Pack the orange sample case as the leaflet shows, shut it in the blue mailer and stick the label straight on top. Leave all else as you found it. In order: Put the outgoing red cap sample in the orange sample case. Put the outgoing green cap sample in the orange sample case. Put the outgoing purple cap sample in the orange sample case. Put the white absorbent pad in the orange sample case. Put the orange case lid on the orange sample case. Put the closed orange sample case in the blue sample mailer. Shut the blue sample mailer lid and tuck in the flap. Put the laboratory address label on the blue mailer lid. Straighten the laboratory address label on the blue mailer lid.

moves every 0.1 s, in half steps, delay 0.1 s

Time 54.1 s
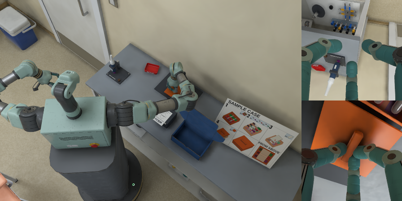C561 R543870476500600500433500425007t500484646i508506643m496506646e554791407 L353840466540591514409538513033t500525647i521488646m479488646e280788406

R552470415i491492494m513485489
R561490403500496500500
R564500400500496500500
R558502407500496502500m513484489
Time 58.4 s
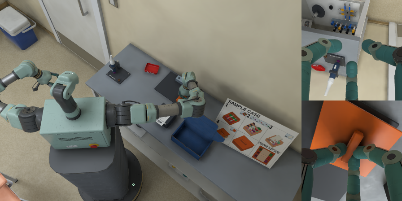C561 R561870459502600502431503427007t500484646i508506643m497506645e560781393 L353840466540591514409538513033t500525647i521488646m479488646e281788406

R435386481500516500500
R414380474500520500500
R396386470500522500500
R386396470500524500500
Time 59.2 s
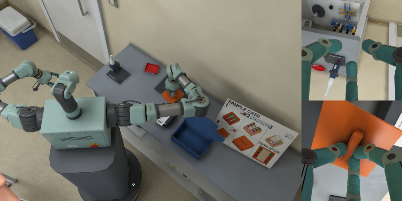C561 R531843452503600501417503445007t500483646i508506643m497506645e561772390 L353840466540591514409538513033t500525647i521488646m479488646e281788406

R341484458500530502500e484560560
R339492457500532502500e474574580
R345496461500530502500
R353496462500528500500
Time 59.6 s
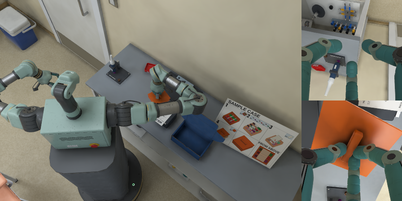C561 R508842446503600501409503458007t500483646i508506643m497506645e559781399 L353840466540591514409538513033t500525647i521488646m479488646e281788406

R372496467500524500500
R398496473500520500500
R433496481
R462496487
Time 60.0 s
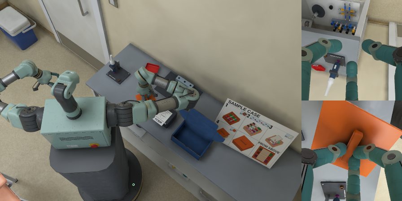C561 R491842442503600500405503469007t500484646i508506643m497506645e552791412 L353840466540591514409538513033t500525647i521488646m479488646e281788406

hold
hold
hold
hold
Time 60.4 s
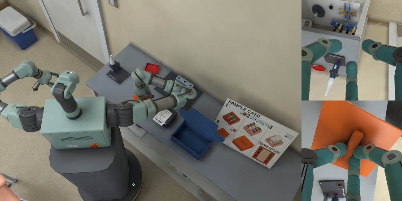C561 R489841442503600500405503470007t500483646i508506643m497506645e551793414 L353840466540591514409538513033t500525647i521488646m479488646e280788406

hold
hold
R500498498
R500500498
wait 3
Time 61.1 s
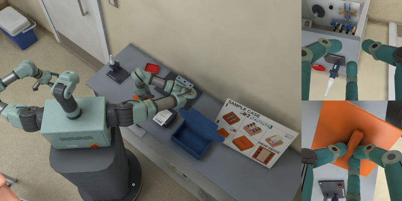C561 R489842442503600500405503470007t500483646i508506643m497506645e551793414 L353840466540591514409538513033t500525647i521488646m479488646e280788406

hold
B499498497
B495492488
B489484475
B482475461
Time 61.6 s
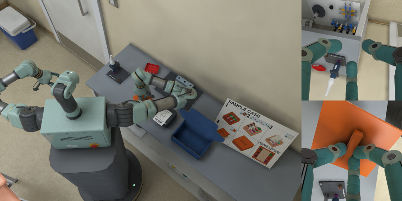C561 R491842440503600500404503472007t500484646i508506643m497506645e555793408 L355840466541590513409539515033t500525647i521488646m479488646e285788409

B476467449
B470460438
Rm515486488 B466454429
B463451422
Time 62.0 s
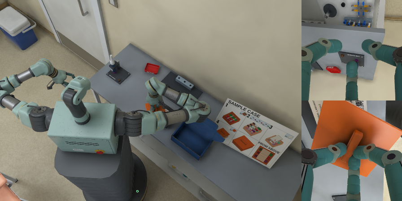C561 R512842422503600500401503484007t500483646i508506643m497506645e570792385 L381840465542591508411538526033t500525647i521488646m479488646e301788416

B461449418
B460448417
B460448418
B462450421
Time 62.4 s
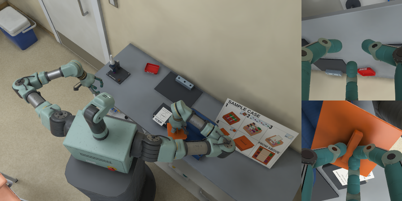C561 R547842380503600499400503508007t500483646i508506643m497506645e595793324 L430840454542591497421538547033t500525647i521488646m479488646e345788426

B465454426
B469459434
B474465445
B480472457
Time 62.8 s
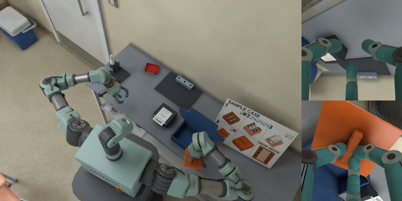C561 R566842340502600499404502528007t500483646i508506643m497506645e602793279 L466839435540591490431538562033t500525647i521488646m479488646e375788427

B486480470
B493490483
hold
hold
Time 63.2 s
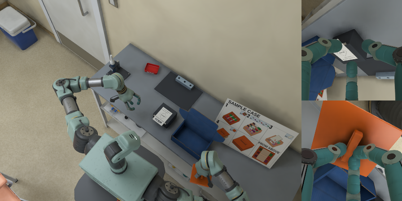C561 R571842324502600499406502535007t500483646i508506643m497506645e602793266 L478839427540591487436538567033t500525647i521488646m479488646e384788426

hold
hold
hold
hold
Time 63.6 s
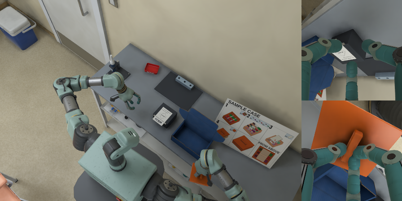C561 R570842326502600498406503535007t500483646i508506643m497506645e602793265 L477840429540591486436538567033t500525647i521488646m479488646e384788426

hold
hold
hold
hold
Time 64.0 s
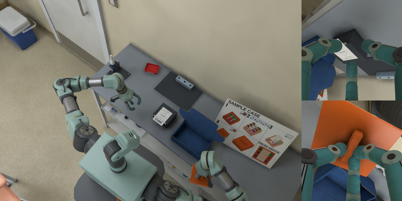C561 R570842325502600499406503535007t500483646i508506643m497506645e602793265 L478839428540591486436538567033t500525647i521488646m479488646e384788426

hold
hold
hold
R515500526500508500500
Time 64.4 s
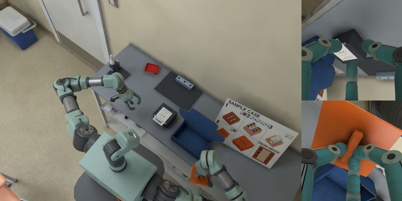C561 R570842326502600498406503535007t500483646i508506643m497506645e602793265 L478840428540591486436538567033t500525647i521488646m479488646e384788426

R532504557500516498500
R550508595498526498500
R561512620498534498500e509514605
R557514636499536496500e507506625
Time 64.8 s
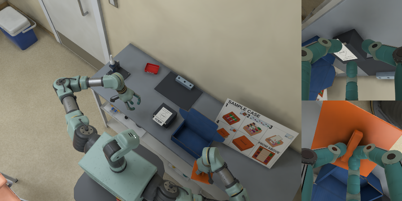C561 R575843334503600498409503542007t500483646i508506643m497506645e603795274 L478840428540591486436538567033t500525647i521488646m479488646e384788426

R544516641499536496500e505494632
R519516642499532496500e496494643
R493516640499530496500e490492645
R466516634501524496500e479496647
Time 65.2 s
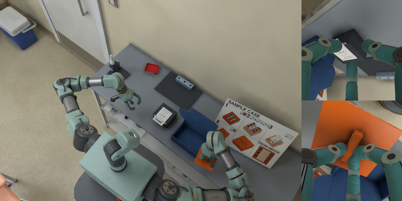C561 R581846355503600496418505558007t500483646i508506643m497506645e603795294 L478840428540591486436538567033t500525647i521488646m479488646e384788426

R445516627501520496500e472494641
R435516616500516498500m514485488e466494634
R430516607500514498500e461492625
R438514591500512498500e463488607
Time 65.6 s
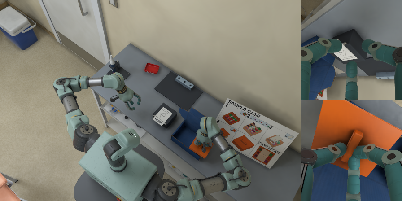C561 R574849374504600495425506566007t500483646i508506643m497506645e599794314 L477840428540591486436538567033t500525647i521488646m479488646e384788426

R449510572
R467504548
R482500525
R492498508502502500500
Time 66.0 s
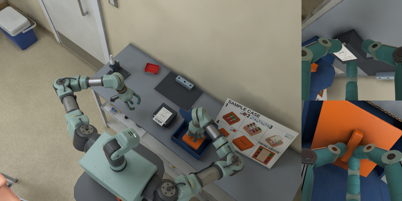C561 R567851385505600495428507569007t500483646i508506643m497506645e595793325 L477840428540591486436538567033t500525647i521488646m479488646e384788426

hold
hold
hold
hold
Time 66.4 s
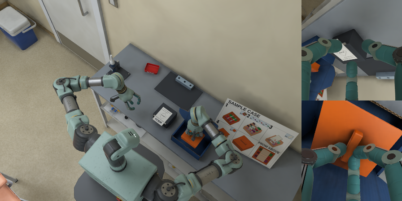C561 R566851386505600495429507570007t500483646i508506643m497506645e595793325 L477840428540591486436538567033t500525647i521488646m479488646e384788426

hold
R501496496
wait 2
R503522497
R502550498500498500500
R504576499
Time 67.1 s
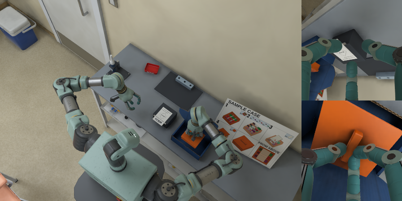C561 R567853386505600495429507570007t500483646i508506643m497506645e594794324 L477840428540591486436538567033t500525647i521488646m479488646e384788426

R504586501e484544500
R504584501e485536503
R502576500e485532503
R500562498e487528503
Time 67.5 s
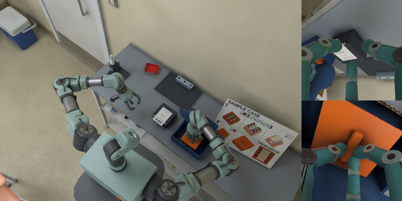C561 R567866386505600495428507569007t500483646i508506643m497506645e592800324 L477840428540591486436538567033t500525647i521488646m479488646e384788426

R500548498
hold
R500514498
hold
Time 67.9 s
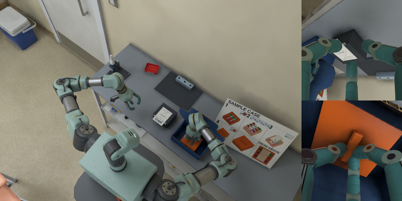C561 R567872386505600495428507569007t500483646i508506643m497506645e591803324 L477840428540591486436538567033t500525647i521488646m479488646e384788426

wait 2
Rt500508497i494496497m508492495
Rt500501500i499500500m501500500
Rt500499500i501501500m499501500
Rt500497500i502501500m498501500
Rt500497499i503502499m496502499
Rt500494499i507503500m489505500
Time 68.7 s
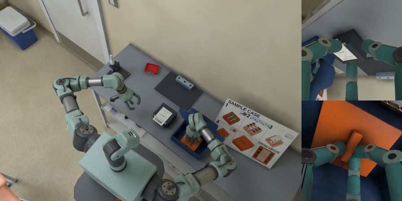C561 R567872386505600495428507569011t500480647i510507644m495507646e591804324 L477840428540591486436538567033t500525647i521488646m479488646e384788426

Rt500495500i507503502m483506501
Rt500498500i507503503m482506501
Rm484504501
Ri504502501m487503501
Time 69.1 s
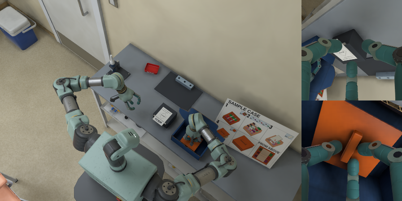C561 R567872386505600495428507569028t500476646i516510645m481512645e591804324 L477840428540591486436538567033t500525647i521488646m479488646e384788426

Ri504502501m491502501
Ri505502502m495501502
Ri504502502m497501502
Ri504502502m498500502
Ri504502502m499500502
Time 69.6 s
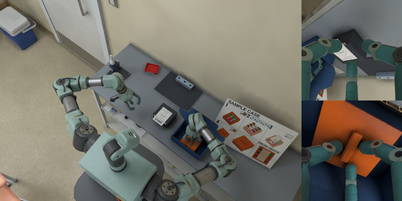C561 R567872386505600496428506569033t500476646i519511646m475513646e591803324 L477840428540591486436538567033t500525647i521488646m479488646e384788426

Ri504502502m500500502
Rm501500502
R497486493t500495500i510506501m495503501 L513490497t500504500i504498500m496498500
R496456491i510507500 L533476497498504502500
R493424486i510506500m495504501 L564460498495506503500
R495396485t500498500i501501499m500501499 L591444496492508506500
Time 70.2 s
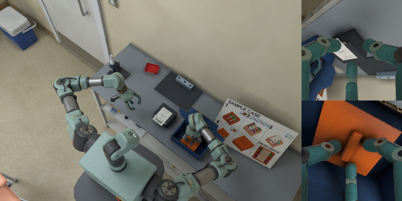C561 R567870386505600496428507569045t500472646i528516647m472515648e592801324 L479838428540591486437539567040t500528647i524486646m476486646e388788428

R506384475501498504500i497498499m503499499 L612436495492510508500
R526384459505494507500 L627432492492510508500
R552392442505490513500i497498500 L634438489492512508500
R579406424508488518500 L640444487492512508500
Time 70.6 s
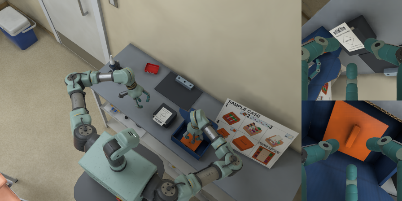C561 R568854383503600497427505568044t500471646i526515646m474515647e598792319 L495830428535591480438539568042t500529647i525486646m475486646e408785435

R595416415510486521500 L643456485492512508500
R607424409513484523500 L645466484492512508500
R609426408513482523500 L648476482490510508500
R611426410513482525500 L646486480490510508500
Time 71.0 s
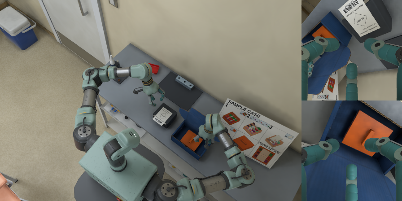C561 R581841371493600502422493563043t500471646i525515647m474514647e605785299 L516824426530592473441540570042t500529647i525486646m475486646e432781437

R609428435514480528500 L645496477490510506500
R603432478517478533500 L638506478492510506500
R586442528519476533500 L628512478492510506500
R564458572519476533500 L615514481495508505500
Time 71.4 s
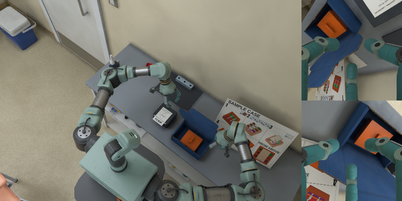C561 R597831362478597507419477554043t500471646i525515647m474514647e607779288 L538823423524591467443541571042t500529647i525486646m475486646e456780433

R540470593516478528500 L596514483495508503500
R524480594513482523500 L579512487495506503500
R512486574509488514500 L554508488
R504490546 L531504491
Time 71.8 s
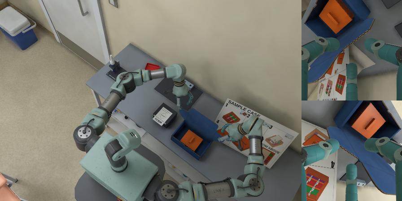C561 R604827375462592512418461542043t500471646i525515647m474514647e605778302 L553826421520591463445542572042t500529647i525486646m475486646e473779425

R499494520503498503500
hold
hold
hold
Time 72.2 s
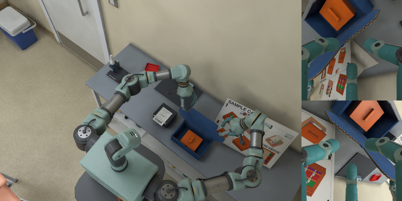C561 R605826379460591513418458540043t500471646i525515647m474514647e605778305 L556826420520591463445542572042t500529647i525486646m475486646e475779424

hold
hold
hold
R494496501 L494496499
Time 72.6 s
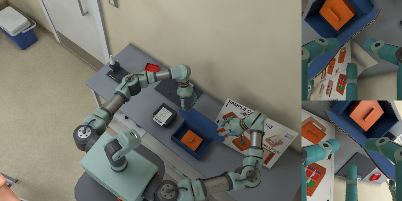C561 R605826379460591513418458540043t500471646i525515647m474514647e605778305 L556827420520591463445542572042t500529647i525486646m475486646e475779424

hold
R494496501
hold
L496496499
hold
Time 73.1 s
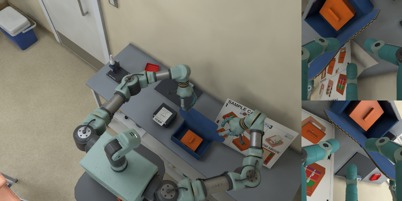C561 R605826379460591513418458540043t500471646i525515647m474514647e605778305 L556826420520591463445542572042t500529647i525486646m475486646e475779424

hold
R494520499 L497518497
R495542497 L497542497
R495562497 L495562497
R495566497500504500500 L497568497500496500500
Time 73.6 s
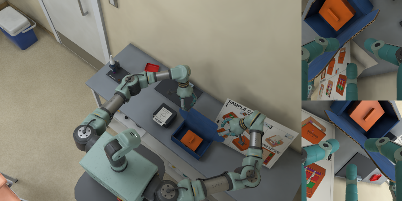C561 R605830379460591513418458540043t500471646i525515647m474514647e604780305 L556830420520591463445542572042t500529647i525486646m475486646e475782423

R497556497500520500500 L494558499500482500500
R497540497500536500500 L494542499500464498500
R497522495500552500500 L494522499502448498500
R495510495500560500500 L492508498500440498500
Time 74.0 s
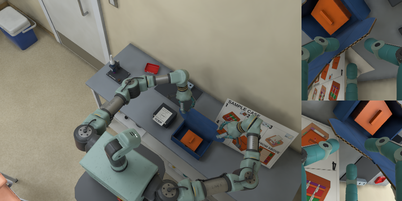C561 R605838379461591516423458548043t500471646i525515647m474514647e604786301 L556838420523591465439542567042t500529647i525486646m475486646e472787425

R495502493498564502500 L491502496498436502500
R494498490495566503500 L489498495493434503500
R494498488492566508500 L487498493490434506500
R493498486491566512500 L486498491487436505500
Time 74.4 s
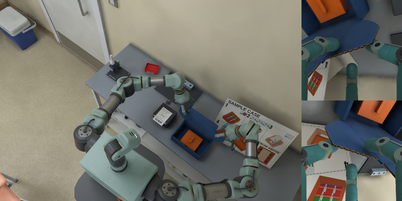C561 R605839379467591527442458570043t500471646i525515647m474514647e605789294 L555839420533591473420542543042t500529647i525486646m475486646e465788428

R489498485492564517500 L484498490483436504500
R487496485493564521500 L485498486477436503500i499499500
R485496486496562526500i498501500 L485498484473438500500
R480496489497558532500 L490498479468442497500i497498500
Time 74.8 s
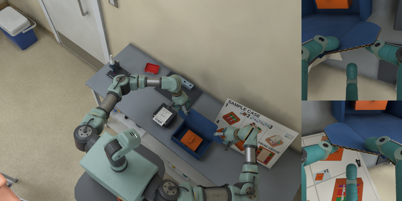C561 R604839377470589533471458586044t500471646i527513647m474514647e604792288 L554839419538589477410542512043t500529647i527487647m475486646e459788430

R474498498493542539500 L499498475460460497500
R467500509492522545500t500500501i496502499 L511500472453478500500i497498500
R465502521488502551500 L523502470447498500500
R465504529488488553500 L533504473446512502500
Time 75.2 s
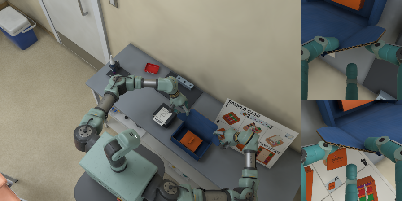C561 R600839377461584538498458591043t500471647i526514647m474514647e603795288 L554839415544584468410541485043t500529647i526486647m475486646e458791430

R468504532489482549500t500501500 L536504477451518501500i498498499
R473502531490482543500 L533502481457518500500t500499499i498498500
R478498524493486529500 L522498484469514499500i499498500
Ri501500500
